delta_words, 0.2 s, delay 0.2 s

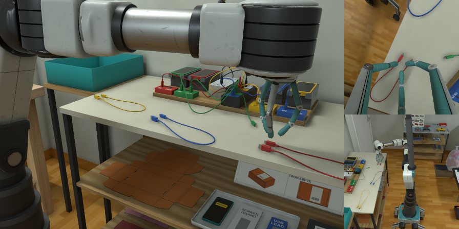R 275 344 753, 0 100 0, 57 0 82, 25, tips 0 -19 199, 17 10 200, -16 9 200. Base. Camera 403, 0 36 93, 100 0 0

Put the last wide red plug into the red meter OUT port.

R left 11 down 42 cw 4 open 1t500500500i500500500m499500500 B500500500
